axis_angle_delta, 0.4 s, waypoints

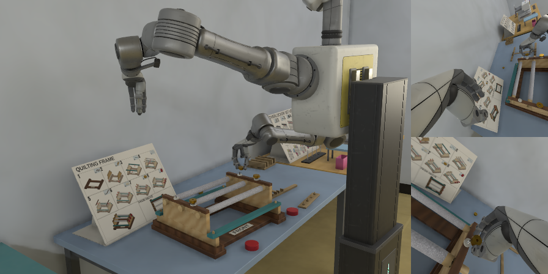R 528 -102 201, 0 0 -100, 100 -1 0, 19, tips 15 31 134, 26 66 136, 7 65 135, -11 47 60. L 534 429 530, 0 0 -100, -76 64 0, 28, tips 15 -28 134, 25 -73 135, 7 -73 135, -11 -73 131. Base. Camera -598 1245 739, 69 -69 -22, -71 -70 -3

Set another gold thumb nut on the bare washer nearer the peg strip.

right position: 0.1 1.0 -0.8; gripper: 0.4; thumb: 0.0 1.2 -0.3; index: -0.2 -0.9 -0.3; middle: -0.1 -0.4 -0.1; ring: 0.0 -0.1 0.0
left rotation: 0.98 -0.16 -0.07 0.1; thumb: 0.0 0.1 0.1; middle: 0.0 0.0 0.0; ring: 0.0 0.0 0.0
base: 0.0 0.0 0.0
